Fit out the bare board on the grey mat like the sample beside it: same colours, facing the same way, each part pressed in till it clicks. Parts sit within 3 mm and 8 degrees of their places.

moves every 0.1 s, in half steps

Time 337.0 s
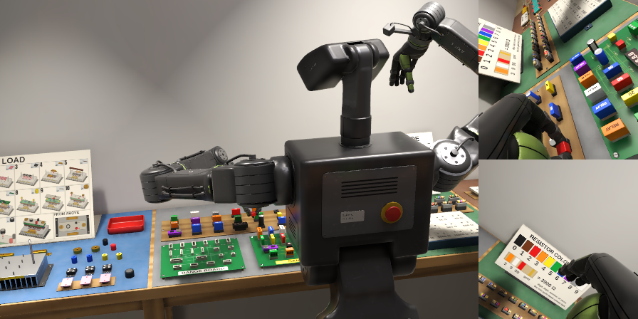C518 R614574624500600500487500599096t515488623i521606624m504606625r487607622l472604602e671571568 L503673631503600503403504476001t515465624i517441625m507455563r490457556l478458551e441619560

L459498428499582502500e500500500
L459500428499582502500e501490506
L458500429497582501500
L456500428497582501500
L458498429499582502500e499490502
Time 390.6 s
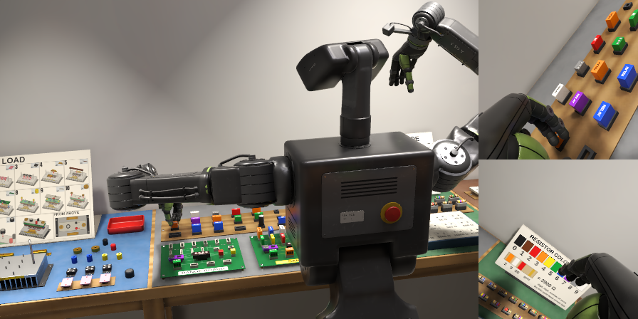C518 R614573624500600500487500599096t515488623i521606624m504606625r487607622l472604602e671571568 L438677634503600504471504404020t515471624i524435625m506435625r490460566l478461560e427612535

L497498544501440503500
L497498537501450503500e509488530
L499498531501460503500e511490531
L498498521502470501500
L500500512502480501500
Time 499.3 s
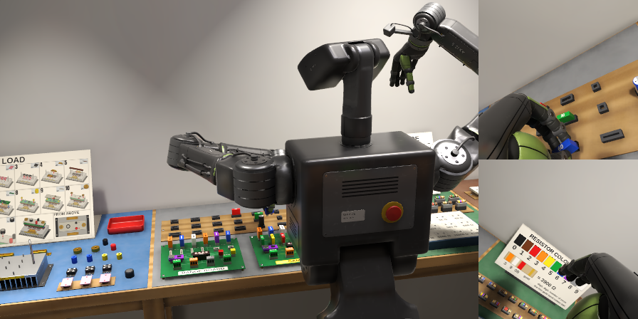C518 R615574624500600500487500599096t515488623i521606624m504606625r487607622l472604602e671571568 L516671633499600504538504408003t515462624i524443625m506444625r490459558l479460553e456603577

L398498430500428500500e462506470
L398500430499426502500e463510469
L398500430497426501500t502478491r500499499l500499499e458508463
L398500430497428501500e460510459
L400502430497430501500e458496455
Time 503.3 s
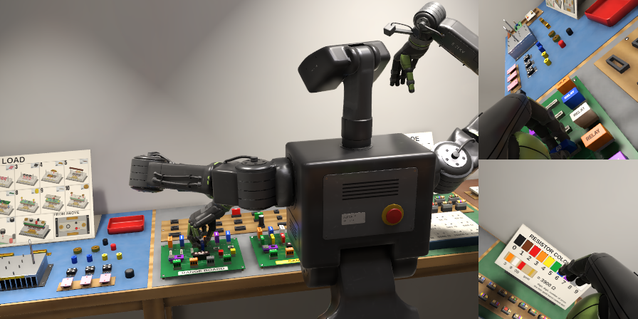C518 R615574624500600500487500599096t515488623i521606624m504606625r487607622l472604602e670571568 L464682598495600499600505507002t514461624i522443624m504444625r490457556l478458551e436609555

L499522494
L500520493
hold
hold
L499510494498500499500t502482493i499509497m500510496
L498500496500500500500t500501500i500501500m500501500
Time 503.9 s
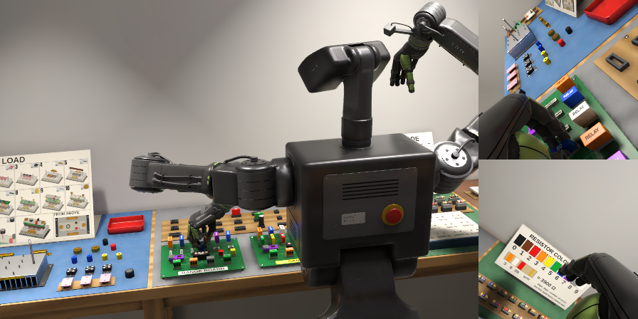C518 R615574624500600500487500599096t515488623i521606624m504606625r487607622l472604602e670571569 L464683598496600498600504507003t514461624i523442625m505443625r490457556l478458551e436610555

L499496497t500502500i500498500m500498500
L499492497t500503500i500496500m500496500
L501488496
L501486498i500499500
L502476504500502500500i500502500
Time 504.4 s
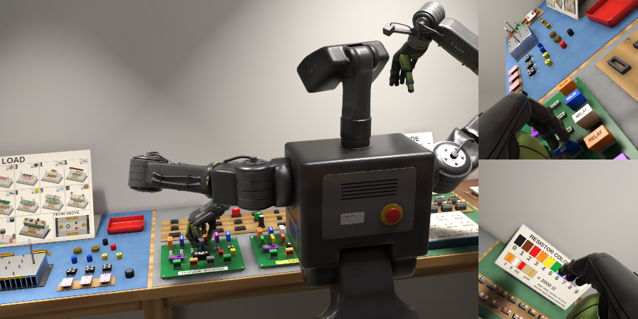C518 R614573624500600500487500599096t515488623i521606624m504606625r487607622l472604602e670571568 L464680598496600498600505507011t514465624i523439625m505439625r490457556l478458551e436609555

L507468514500510500500t500502500i500501500r500502503l500501503
L519472541500530500500m501500500r500503504e511478519
L529482569502548501500i500499500m501499500r500502507l501502506e519478529
L537488594503564499500m501499500l500501503e523486530
L541494608501574498500r500500504l500500503e522486531
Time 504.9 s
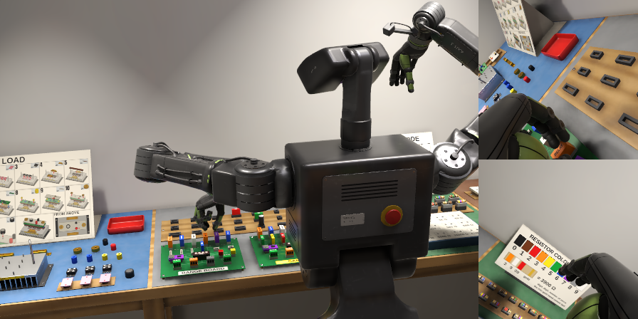C518 R614573624500600500487500599096t515488623i521606624m504606625r487607622l472604602e670571569 L471675615496600501594504466013t514467624i523439625m506439625r490460563l478460557e439604560

L543498612501578498500t501501501r500500502l500500502
L545496613503578499500r500500502
L543498612503578499500
L541498608503576499500l501500501e524496525
L538498599503570499500e526496526
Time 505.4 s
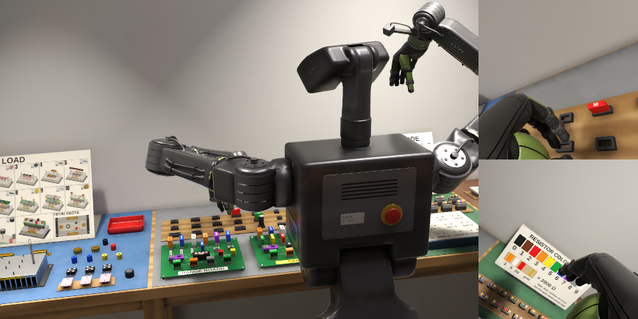C518 R614573624500600500487500599096t515488623i521606624m504606625r487607622l472604602e670571568 L483675646497600503548504412014t515468625i523439625m506438625r490460566l479460559e445603568

L534498587503560499500e526502526
L527502568501548498500l500501501e525506524
L521502552501538498500
L513506535503526499500
L507506519503514499500
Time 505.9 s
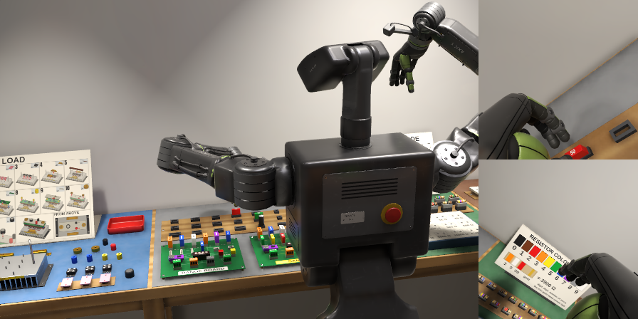C518 R614574624500600500487500599096t515488623i521606624m504606625r487607622l472604602e670571568 L489676662499600505513505401014t515468625i523439625m506438625r490460566l479461560e452603574

L501504506501506498500
hold
hold
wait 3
L499500497
hold
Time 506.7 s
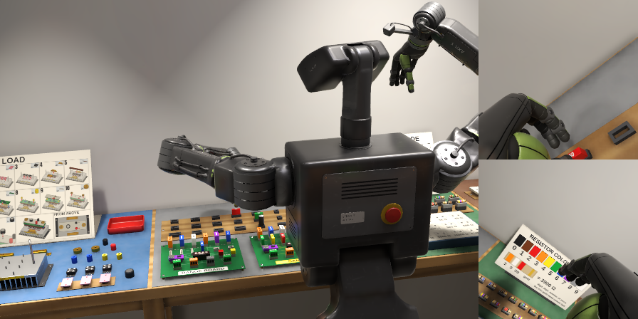C518 R614574624500600500487500599096t515488623i521606624m504606625r487607622l472604602e670571568 L489677663500600505511505401014t515468625i523439625m506438625r490460566l479461560e452604574

hold
L499498497
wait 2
L498508496499500502500
L497518493
L499524494
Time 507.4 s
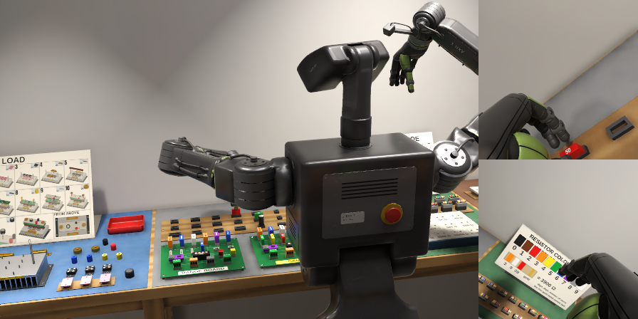C518 R614574624500600500487500599096t515488623i521606624m504606625r487607622l472604602e670571568 L489680662499600504511504401014t515468625i523439625m506438625r490460566l479461560e452605574

L499522497
L501516498
L498510499
hold
L499500497
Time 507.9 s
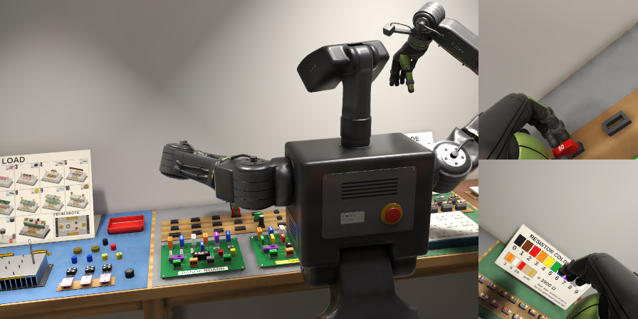C518 R614574624500600500487500599096t515488623i521606624m504606625r487607622l472604602e670571568 L489684662499600504511504401014t515468625i523439625m506438625r490460566l479461560e453608574

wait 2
Lt500493500i500504501m500505500
hold
Lt500493500i500505500m500505500
Lt500497499i500504499m500501499
Lt501489496i499506498m500505498r500500499l500499499
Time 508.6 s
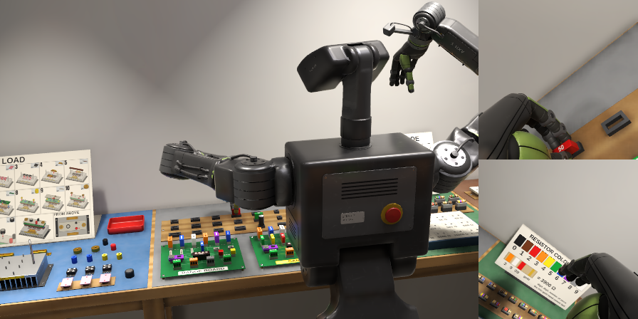C518 R614574624500600500487500599096t515488623i521606624m504606625r487607622l472604602e670571568 L489684662499600504511504401006t515464626i524443626m506442626r490460566l479461560e453608574

Lt502480491i498510496m500509495r500500497l501500497
Lt503474489i497512495m499512494l501500497
Lr500500497l501500497
L501492498i498512495r500500497l501500497
L501482498r500500497
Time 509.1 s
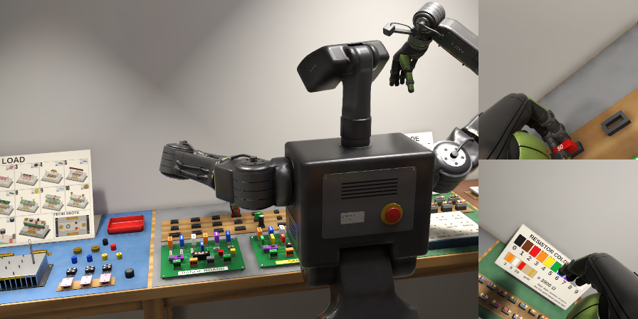C518 R614574624500600500487500599096t515488623i521606624m504606625r487607622l472604602e670571568 L489683662499600504511504401003t515461624i523443626m505443625r490460562l479461556e453608574

L499466494500498500500r500500497l500500498
L495448489498494499500e490468493
L485446468498480499500r500499497l500499498e481468485
L466462435500458500500e468474472
L453478407500438500500
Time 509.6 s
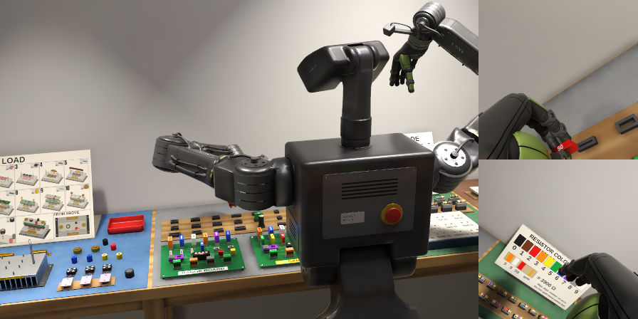C518 R614574624500600500487500599096t515488623i521606624m504606625r487607622l472604602e670571568 L485673655499600503528504404003t515462624i524443625m505443625r491459558l479460553e448601570

L444490392500426500500r499499499l500499499
L442498385500420500500
L441502382500418500500e472502467
L441500382498418499500r500499499l500499499e477500470
Re500498500 L441500382497420501500e474504466
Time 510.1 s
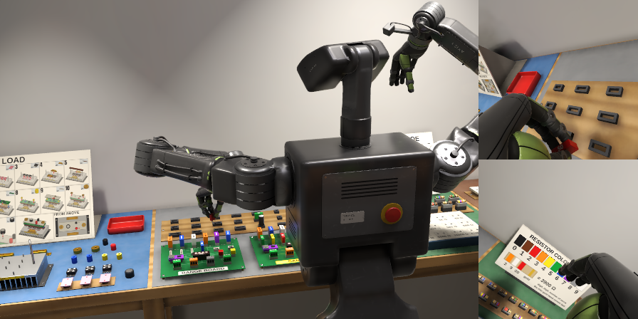C518 R614573624500600500487500599096t515488623i521606624m504606625r487607622l472604602e671570568 L470671624497600502585503448003t515462624i524443625m505443625r490458557l478459551e439600559

L445502387497424501500e477510466
L448502397497430501500e478510464
L456506414497442501500
L466516432497454501500
L479520455497468501500
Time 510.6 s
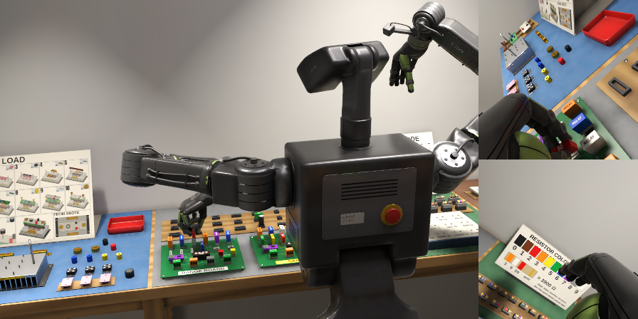C518 R614573624500600500487500599096t515488623i521606624m504606625r487607622l472604602e670571568 L457673599497600500600503504003t515462624i524443625m505443625r490458556l478458551e432603550

L489522476497484501500
L495516489498494499500
hold
L501500498
hold
hold
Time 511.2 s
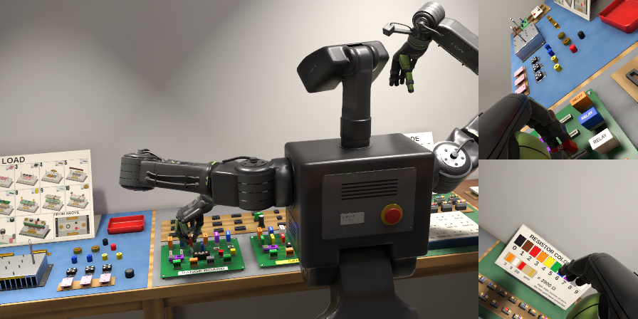C518 R614573624500600500487500599096t515488623i521606624m504606625r487607622l472604602e670571568 L455677596497600498599503512003t515462624i524443625m505443625r490458556l478458551e432605549

hold
hold
L500496500
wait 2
L501498498
Li497513495r500499500
L501500498
L501508498501498503500
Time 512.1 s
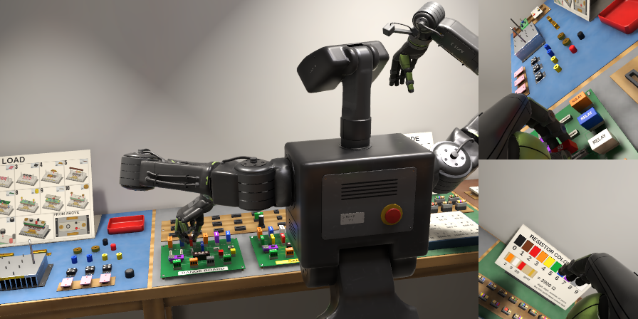C518 R614573624500600500487500599096t515488623i521606624m504606625r487607622l472604602e670571568 L455677597497600498599503512003t515462624i523443626m505443625r490457556l478458551e432605549

L501516498498496506500
L501514498
L501510498
L501508498
L501510496498500499500
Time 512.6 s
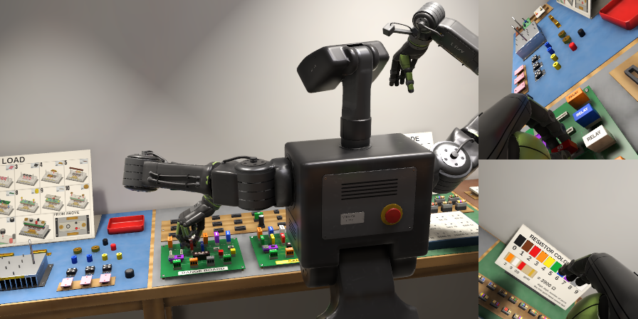C518 R614574624500600500487500599096t515488623i521606624m504606625r487607622l472604602e670571568 L456681597495600497599506513003t514462624i523443626m505443625r490457556l478458551e433607551

L501512496
L499514497
L499514497
L499514494
hold
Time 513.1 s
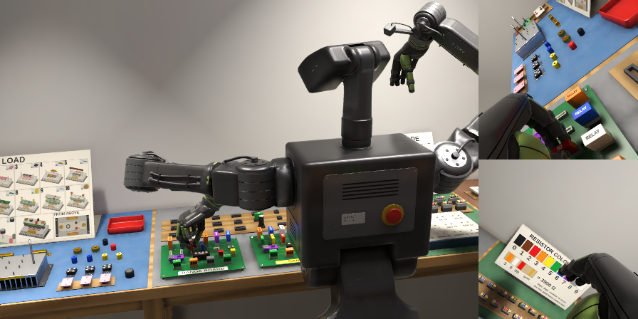C518 R615573624500600500487500599096t515488623i521606624m504606625r487607622l472604602e670571568 L456681597495600497599506513003t514461624i523444626m505443625r490457556l478458551e433607552

hold
L499514494t504472487i497515493m500513493
L499516494t506465482i497519491m500516491
L499520494t506464481m500517491
L499522494
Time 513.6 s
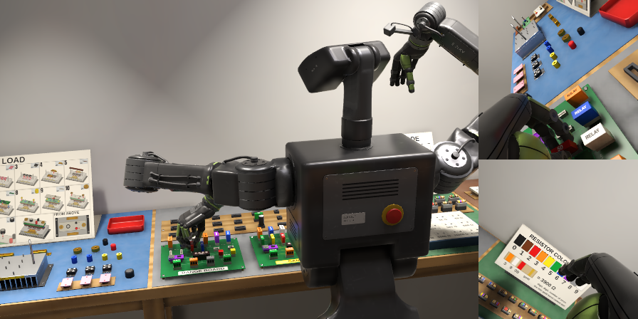C518 R615574624500600500487500599096t515488623i521606624m504606625r487607622l472604602e670571568 L456682596495600497599506513002t515463625i529446625m505445624r490457556l478458551e433608552

L498522496t505462480i491515494
L498524496497500498500i491514494m499514493
L496526495i493515493
Li497517492
hold
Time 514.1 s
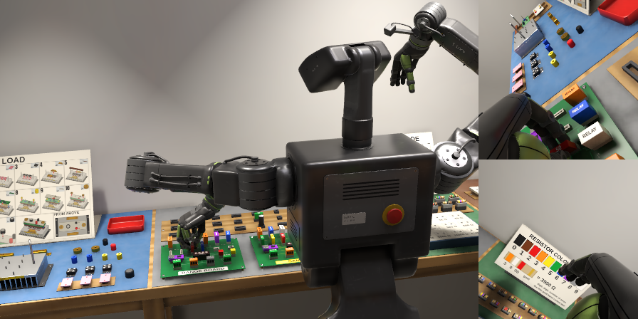C518 R615574624500600500487500599096t515488623i521606624m504606625r487607622l472604602e670571568 L456683597495600496599505514002t513462624i522444625m504444624r490457556l478458551e434608552

hold
hold
hold
L499510494t504471487i496513494m501512494
L499502494500500500500t501490496i499505498m501504498
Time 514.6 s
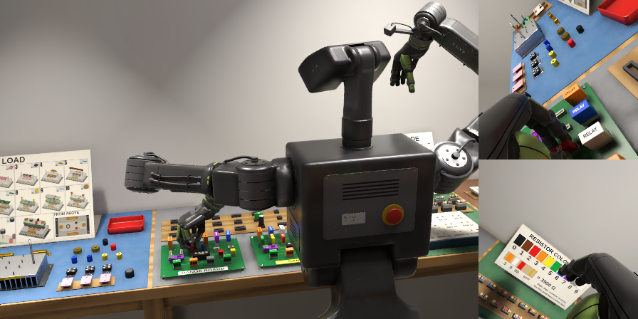C518 R615574624500600500487500599096t515488623i521606624m504606625r487607622l472604602e670571568 L456683597495600496599505514003t514462624i524444625m504444624r490457556l478458551e434608552

L498498496t500501500i500499500m500499500
L498494496t500503500i501497500m499498500e498492499
L501490496t500504500i500496500m499496500e498492499
L502486497e498492499
L506476502500504500500t500503500m500499500e501486503
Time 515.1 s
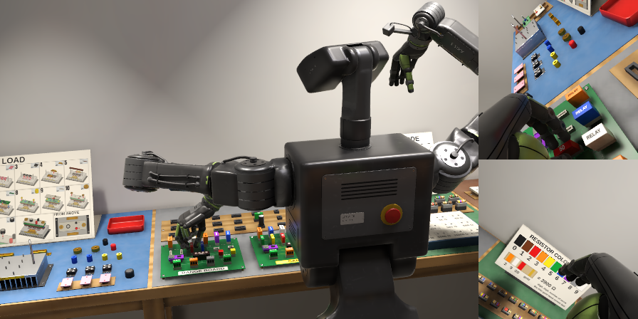C518 R614573624500600500487500599096t515488623i521606624m504606625r487607622l472604602e670571568 L456681596495600496599505514012t514466624i524440625m504439624r490457556l478458551e433607551

L516466508500510500500t501502500m501501500r500502504l500501501e504486508
L546470521501522503500m502500501r500501504l501502505e516494527
L574480537501536503500t501500500r500502507l500502504e534492554
L595492548501548503500
L608496554502554504500r500501505l500501504
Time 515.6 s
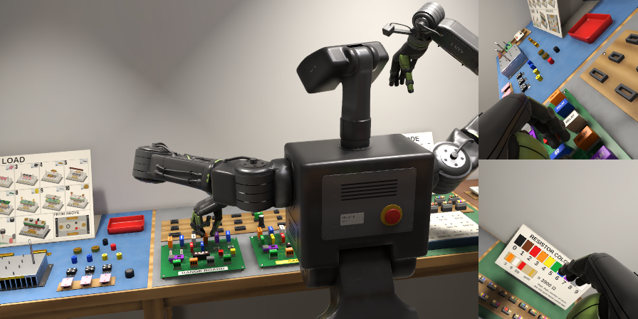C518 R614574624500600500487500599096t515488623i521606624m504606625r487607622l472604602e670571568 L470676604493600498599507487014t515468624i524439625m506439625r490460563l478460555e440604561

L616496557504558505500r500500502
L614498556504558505500r500500502l501500504e567492566
L614498556502558504500
L614496556503558502500
L612498555504558501500e564496545
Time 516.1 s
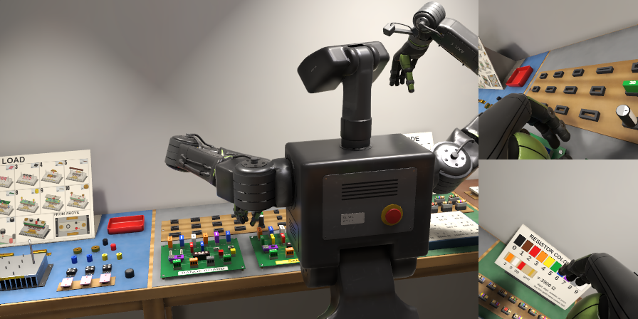C518 R614573624500600500487500599096t515488623i521606624m504606625r487607622l472604602e670571568 L499675619489599505580512442014t515468624i524439625m506439625r490460566l479461560e459604578

L611498557504558501500e564492537
L611496557504558501500e560496532
L608498554504556501500e553498525
L594498550506550499500e549500520
L581498544506544499500e536500514
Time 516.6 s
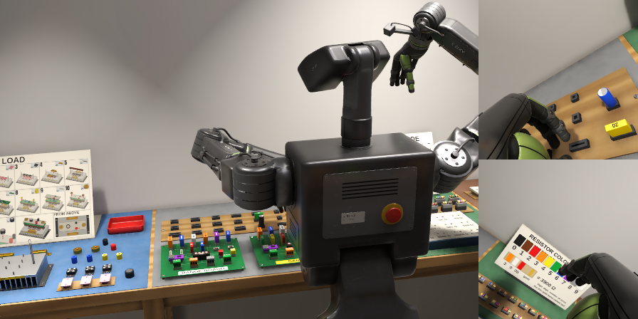C518 R615574624500600500487500599096t515488623i521606624m504606625r487607622l472604602e670571568 L533675636493599514535515407014t515468624i524439625m506439625r490460566l479461560e475602587

L565498536504538498500e531504511
L549502527503528499500e523504508
L531504518503518499500e520504506
L518506509501510498500e511506502
L505504503501504498500
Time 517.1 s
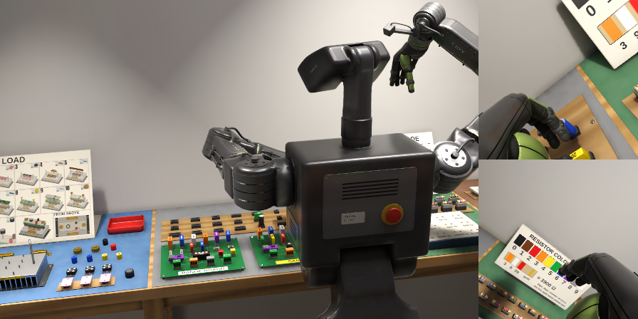C518 R615574624500600500487500599096t515488623i521606624m504606625r487607622l472604602e670571568 L546677643497599517511517402014t515468624i524439625m506439625r490460566l479461560e481603589

hold
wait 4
L497498498
hold
hold
hold
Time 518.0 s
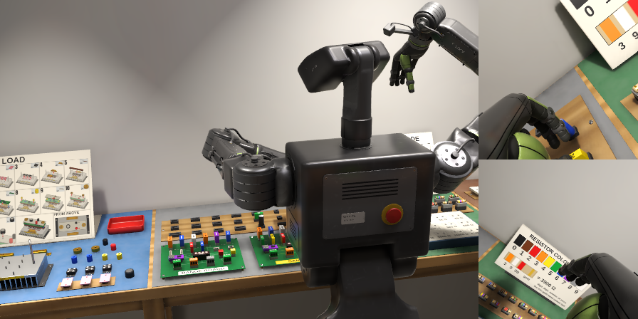C518 R615574624500600500487500599096t515488623i521606624m504606625r487607622l472604602e670571568 L546677643497598517511517402014t515468624i524439625m506439625r490460566l479461560e481603589

L498508496
L496520495501502498500
L496524495
L497522498
L498516499500500500500
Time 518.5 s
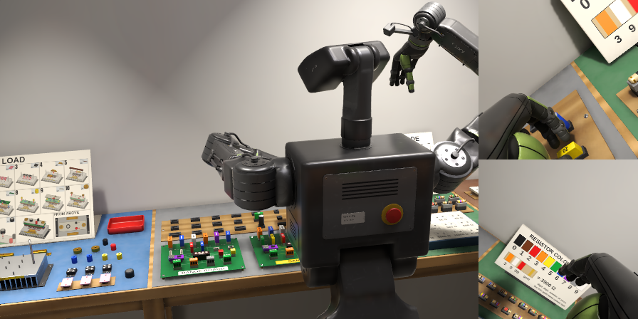C518 R614574624500600500487500599096t515488623i521606624m504606625r487607622l472604602e670571568 L545682643498598517510518402014t515468624i524439625m506439625r490460566l479461560e481607589

L498512499
hold
hold
hold
Lt500495500i499505500m500505500
L499498497
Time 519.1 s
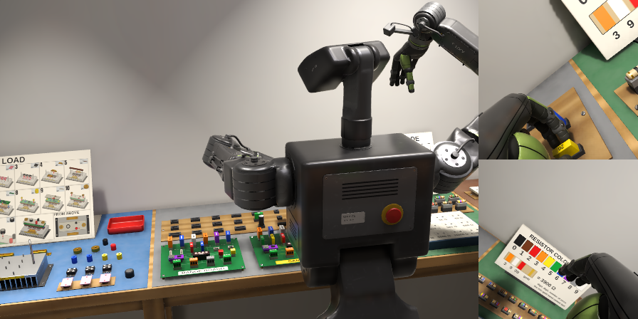C518 R615574624500600500487500599096t515488623i521606624m504606625r487607622l472604602e670571568 L545684643498599517510517402012t515467624i524440626m506440625r490460566l479461560e481608589

Lt500495500i500506500m500505500
Lt500499500i500502500m500501500
Lt501491497i499504498m500504498r500500499l500500499
Lt502482493i498508496m500508495r500500497l500500497
Lt503476490i498511495m499511494
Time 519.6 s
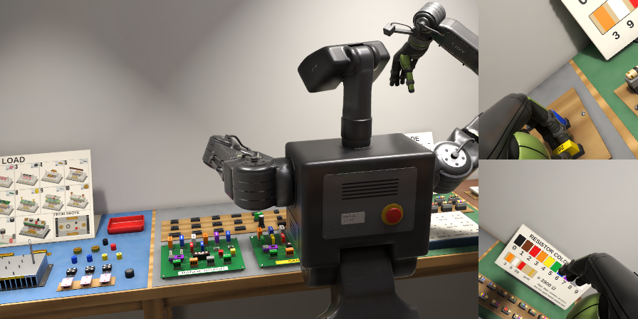C518 R615574624500600500487500599096t515488623i521606624m504606625r487607622l472604602e670571568 L546684643498599517510517402004t515463624i524444625m506444625r490460565l479461559e481608589

Lr500500497l501500497
L498492499i497511496m499511495r500500497l501499498
L498482499r500500497l501499498
L497468498r500500497l500500498
L493452496e491466499
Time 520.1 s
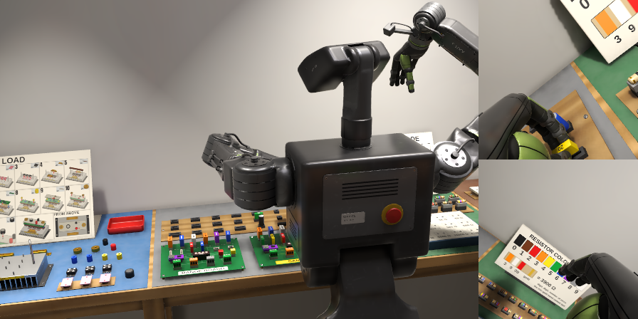C518 R615574624500600500487500599096t515488623i521606624m504606625r487607622l472604602e670571568 L546681643498598517510517402003t515462624i523444625m506444625r490460561l479460555e481606589

L476450486500510500500i499512495r500499497l500500498e464460489
L445458474500524500500e423458471
L414474460500536500500
L395486452500546500500r499499498l500499498
L387498447500550500500e369480404
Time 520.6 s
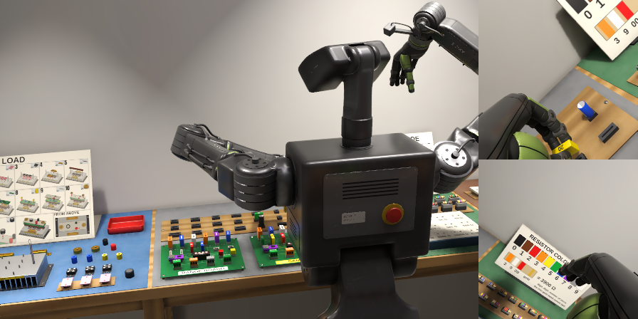C518 R615574624500600500487500599096t515488623i521606624m504606625r487607622l472604602e670571568 L532672636502598517490518402003t515463624i524444625m506444625r490459558l479460553e457597577

L386498444500552500500e386474394
L389500443497550501500r500498499l500499499
L392500446497548501500e428468395
L410500455498542499500e460460423
L445498474501528498500e488458463
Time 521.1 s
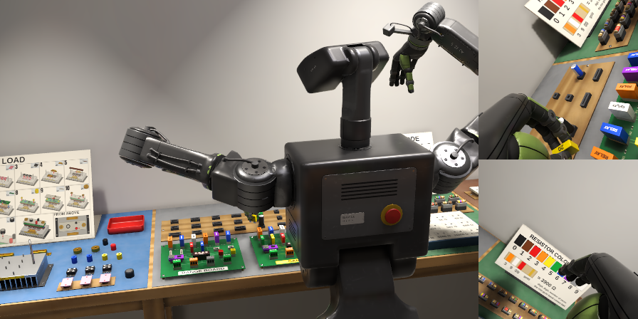C518 R614574624500600500487500599096t515488623i521606624m504606625r487607622l472604602e670571568 L502672622509599514447517417003t515463624i524444625m506444625r490457556l478458551e434589550

L471496490500514500500e504466493
L479500491498508503500e502484497
L481500490499508502500e493496486
L480500487499510502500e489504481
L481498485500510500500e489510481
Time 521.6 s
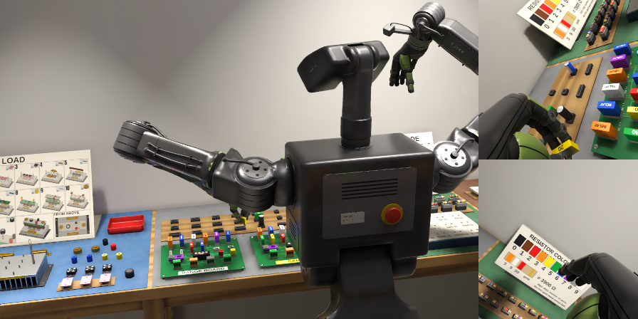C518 R614574624500600500487500599096t515488623i521606624m504606625r487607622l472604602e670571568 L493672618511598513436518425003t515463624i524444625m506444625r490457556l478458550e432586545

L484498487498510499500e485520478
L484498487500510500500e483532475
L482498488500510500500e480538468
L482498488500510500500e484534470
L479498488500512500500
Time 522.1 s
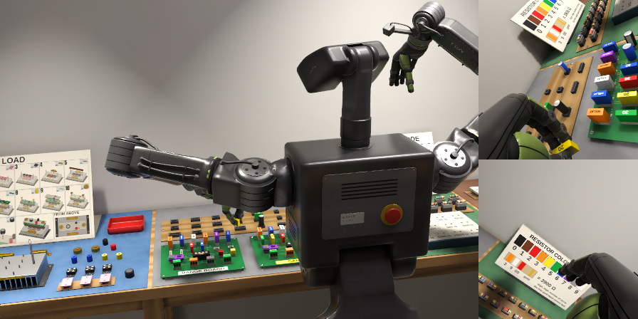C518 R614574624500600500487500599096t515488623i521606624m504606625r487607622l472604602e670571568 L488671616513598512430518431003t515463624i524444625m506444625r490457556l478458550e428593538

L458498477500520500500
L430498464500532500500
L410498455500540500500
L400496451501546498500
L396496451501548498500
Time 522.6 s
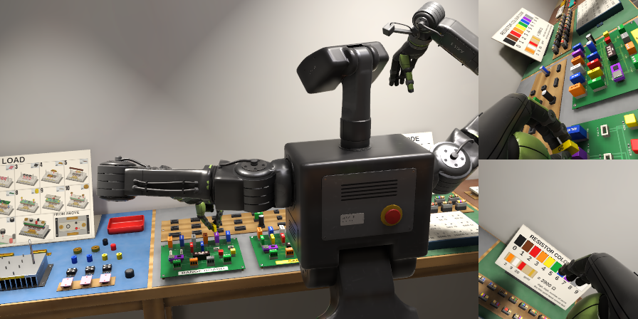C518 R614573624500600500487500599096t515488623i521606624m504606625r487607622l472604602e670571568 L468671606516598508413518455003t515463624i524444625m506444625r490457556l478458550e424603525

L405500454502544501500
L420504462502538501500
L439514469499530502500
L458522480499522502500
L477524487499512502500
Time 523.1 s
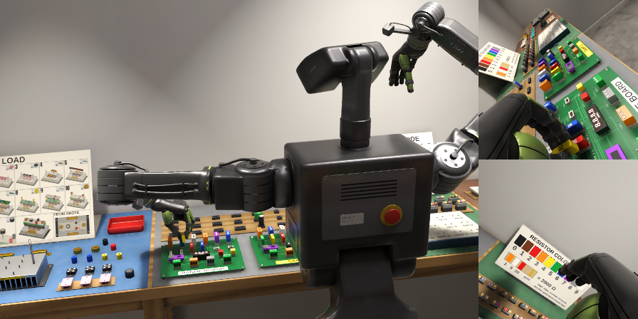C518 R614573624500600500487500599096t515488623i521606624m504606625r487607622l472604602e670571568 L448674597519598504403519484003t515463624i524444625m506444625r490457556l478458550e424605526

L492518494499506502500
L499508497
hold
hold
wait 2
L503498499
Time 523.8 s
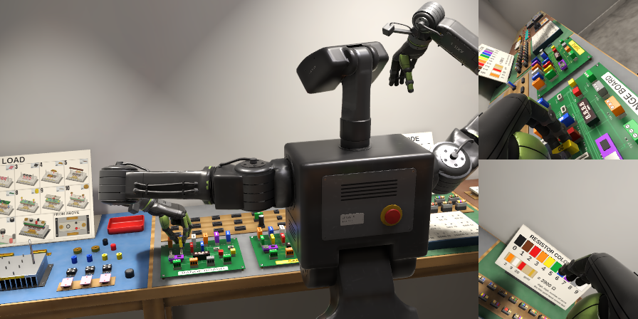C518 R614573624500600500487500599096t515488623i521606624m504606625r487607622l472604602e670571568 L447677596518598503403518487003t515463624i524444625m506444625r490457556l478458550e424606528

L504498501
hold
hold
L502506497498498506500
L501516496498496513500
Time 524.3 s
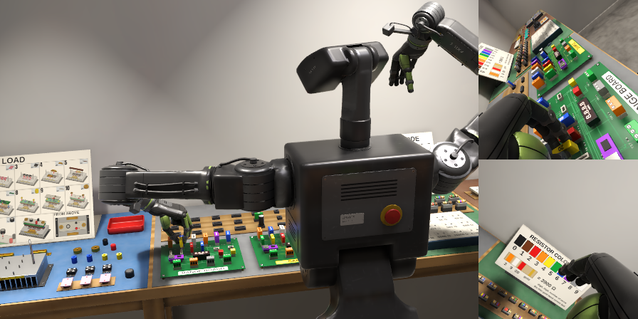C518 R614573624500600500487500599096t515488623i521606624m504606625r487607622l472604602e670571568 L447678596516599502402517486003t515463624i524444625m506444625r490457556l478458550e424606528

L501514496
L502508497
L501508498
L501510498
L499512497499500502500
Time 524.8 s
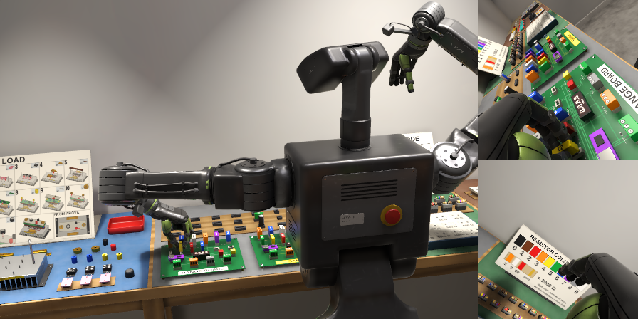C518 R614573624500600500487500599096t515488623i521606624m504606625r487607622l472604602e670571568 L447681596512599502402513485003t515463624i524445625m506444625r490457556l478458550e424606528

L499516497
hold
hold
hold
L499514494t505473488i496513494m499513493
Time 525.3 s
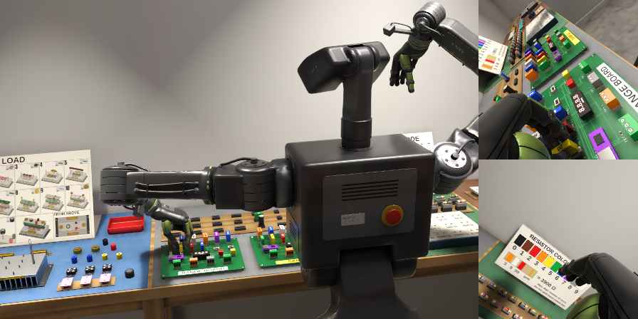C518 R614573624500600500487500599096t515488623i521606624m504606625r487607622l472604602e670571568 L447681596512599502402512485003t515462624i524445625m506444625r490457556l478458550e425606528

L499516494t506467483i496517492m499516491
L499520494t506466482m499517491
L498522496497498501500
L497524493t505466482
L497526493i494516493
